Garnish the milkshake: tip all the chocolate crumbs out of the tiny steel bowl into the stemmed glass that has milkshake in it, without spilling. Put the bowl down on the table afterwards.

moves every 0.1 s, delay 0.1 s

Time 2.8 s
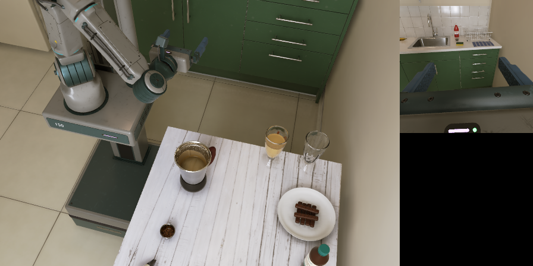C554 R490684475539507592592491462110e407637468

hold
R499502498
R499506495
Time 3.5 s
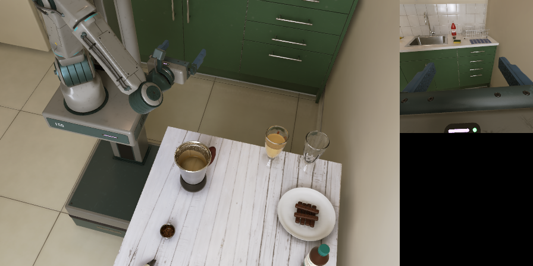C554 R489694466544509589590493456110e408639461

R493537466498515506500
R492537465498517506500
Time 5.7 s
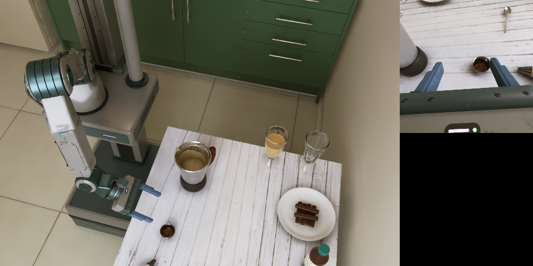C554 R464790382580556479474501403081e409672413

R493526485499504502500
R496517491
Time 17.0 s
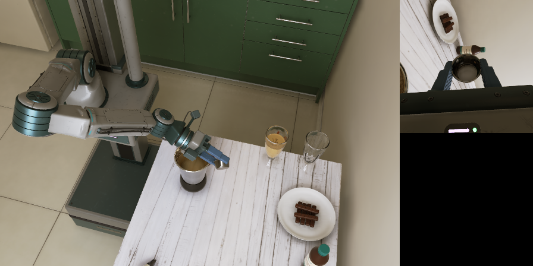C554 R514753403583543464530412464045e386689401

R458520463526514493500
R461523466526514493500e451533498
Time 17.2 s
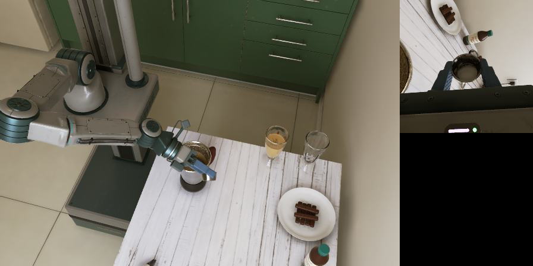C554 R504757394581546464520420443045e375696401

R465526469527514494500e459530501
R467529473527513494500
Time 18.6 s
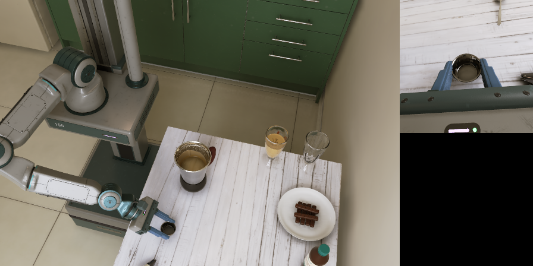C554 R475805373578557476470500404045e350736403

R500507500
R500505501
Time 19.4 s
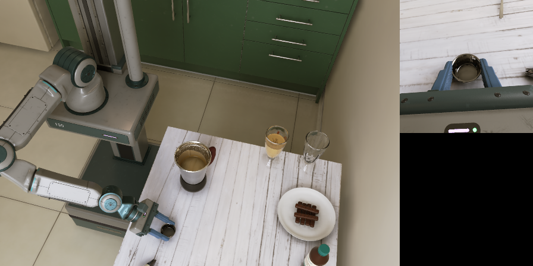C554 R475809373578557476470500405068e350739403

hold
R499499500
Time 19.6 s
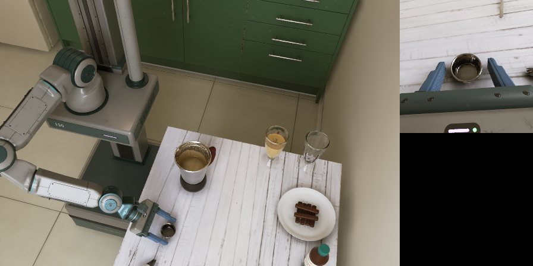C554 R475809374578557476470500405072e350739403

R497497501
R493493502
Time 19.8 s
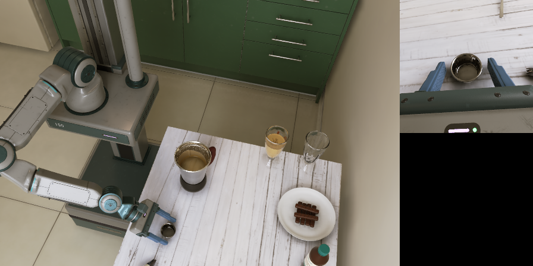C554 R475809374578557476470500404072e350739404

R488486504
R483478505500500500508
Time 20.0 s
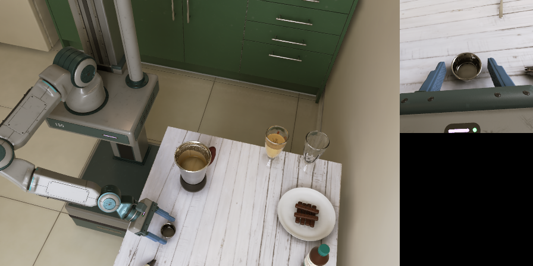C554 R474808374578557476470500405072e349738404

R480470506
R479464506500500500511
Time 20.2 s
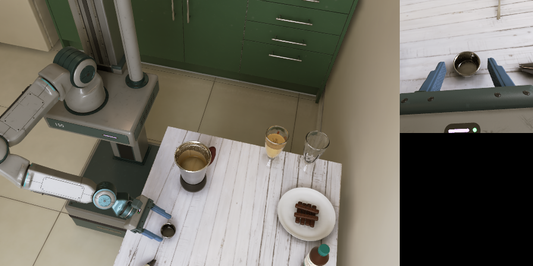C554 R470803375578557476470500405076e345733406

R481466506
R485472505
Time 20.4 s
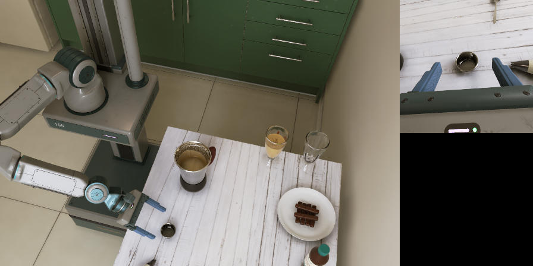C554 R464793377578557475470500405087e340720410

R491481503
R495488501
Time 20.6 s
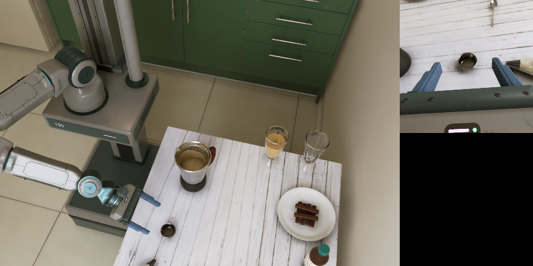C554 R461788378578558476470500405087e339714411

R498494500
R499498500500500500503
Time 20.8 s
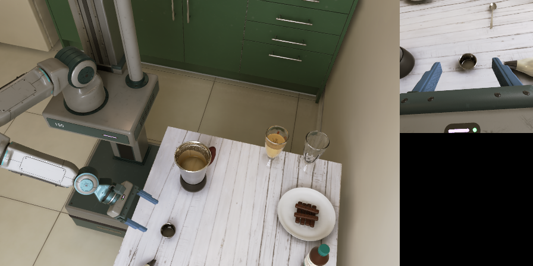C554 R461786378578558476470500405087e338712412

hold
hold
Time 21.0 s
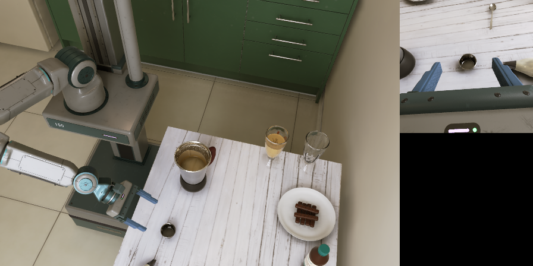C554 R460786378578558476470500405090e338712412

hold
hold
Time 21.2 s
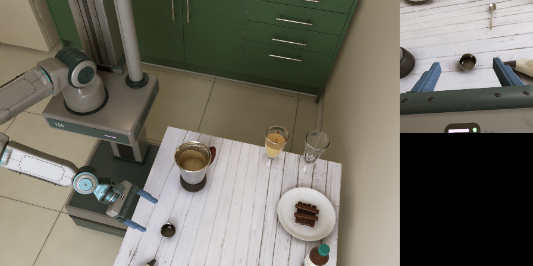C554 R460786378578558476470500405090e338712412

hold
hold
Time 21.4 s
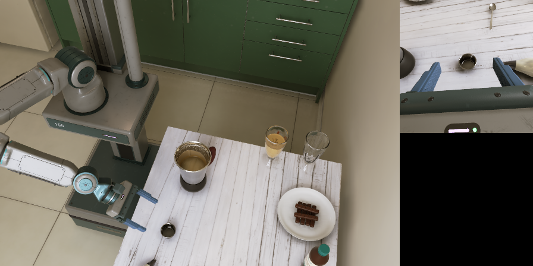C554 R460786378578558476470500405090e338712412

hold
hold
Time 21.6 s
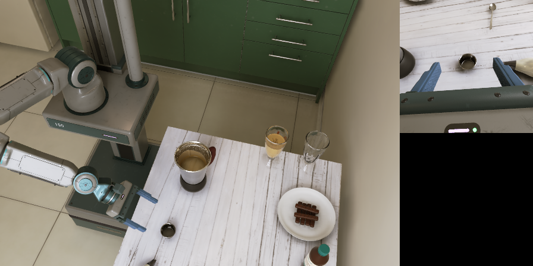C554 R460786378578558476470500405090e338712412

hold
hold
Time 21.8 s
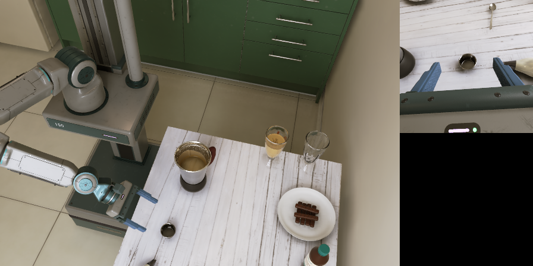C554 R460786378578558476470500405090e338712412

hold
hold
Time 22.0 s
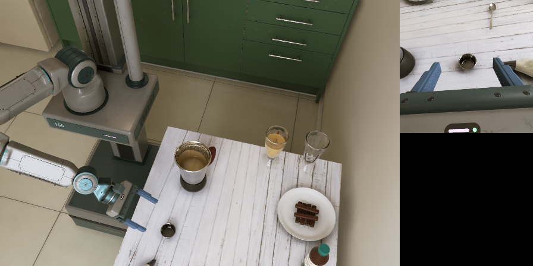C554 R460786378578558476470500405090e338712412

hold
hold
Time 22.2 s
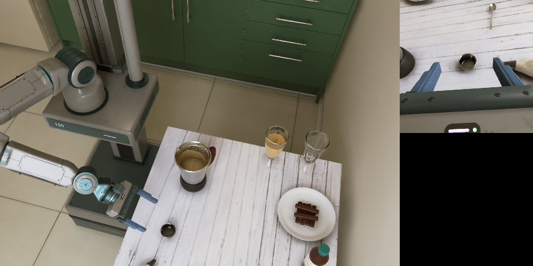C554 R460786378578558476470500405090e338712412

hold
hold
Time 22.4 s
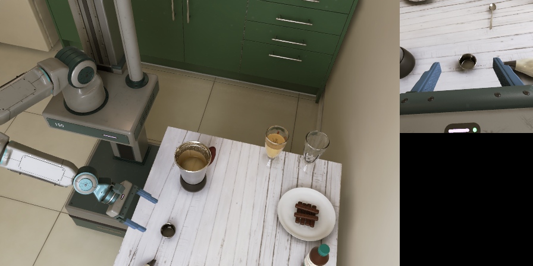C554 R460786378578558476470500405090e338712412

done
